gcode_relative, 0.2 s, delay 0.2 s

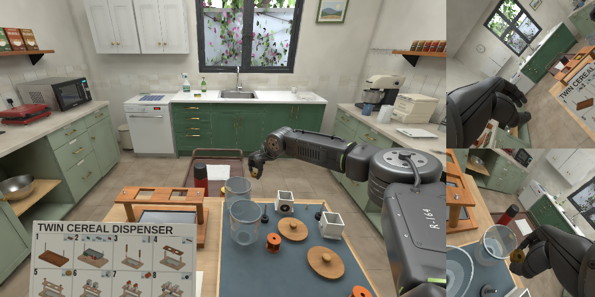R 637 -441 237, 0 1 -100, 100 -2 0, 14, tips 13 21 104, 13 57 105, 6 38 52, -8 35 47, -18 35 43. L 573 329 455, 36 -11 -93, -79 50 -36, 16, tips 13 -25 105, 20 -53 105, 5 -54 106, -8 -34 55, -18 -33 50. Base. Head -28 27. Camera 135 -43 670, 79 -41 -46, -47 -88 0

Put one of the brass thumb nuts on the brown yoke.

T1 G91 G1 X12.5 Y44.7 Z-2.1 A-0.1 B0.1 C-1.4 S0.0
T2 G91 G1 X-0.5 Y0.4 Z0.1 A0.0 B0.0 C0.0 S16.7
